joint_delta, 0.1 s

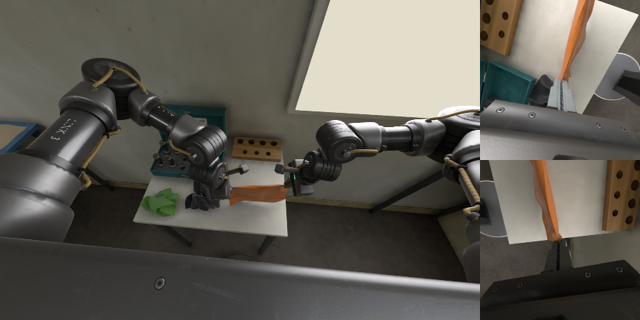R joints 80 31 -102 124 -69 -29 78, 433 -145 158, 21 18 -96, 96 16 24, 2. L joints 88 12 -115 126 -65 -34 117, 403 72 158, 26 -18 -95, -96 -16 -23, 2. Torso joints 877. Base. Head 5 55. Camera 123 7 742, 57 5 -82, 9 -100 0

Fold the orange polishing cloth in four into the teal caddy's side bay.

R501519512466519551390498 L497485507503492510579498 B500500500 E500500
